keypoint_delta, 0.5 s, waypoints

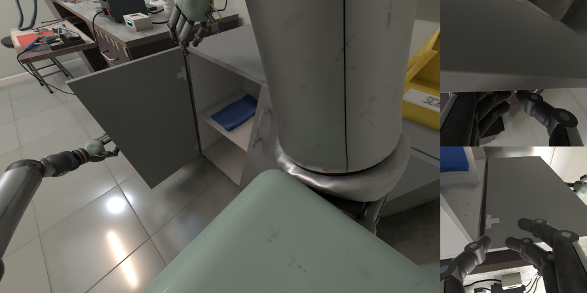R -102 172 539, -43 87 26, -66 -11 -74, 18, tips 0 -39 145, 23 15 147, 0 -4 141, -23 15 147. L -463 555 475, 37 44 82, -2 89 -46, 6, tips 0 13 145, 23 -11 146, 0 -11 146, -23 -11 146. Camera 1032, 0 78 63, 100 0 0

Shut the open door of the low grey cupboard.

R500500501520504520480497476t500502500i500520500m500536506r500519500 L513500499t500500500i500500500m500500500r500500500
